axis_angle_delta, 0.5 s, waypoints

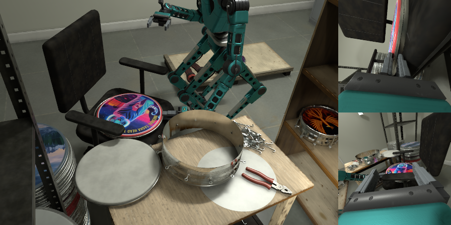R 378 -72 779, 53 84 -7, 85 -53 2, 94. L 456 353 472, 93 -37 -7, -6 3 -100, 16. Camera 852 1585 1628, -24 -71 -66, -95 30 3

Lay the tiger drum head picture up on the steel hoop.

left position: -2.6 1.3 2.6; rotation: 0.07 0.31 0.95 3.5; gripper: 3.9
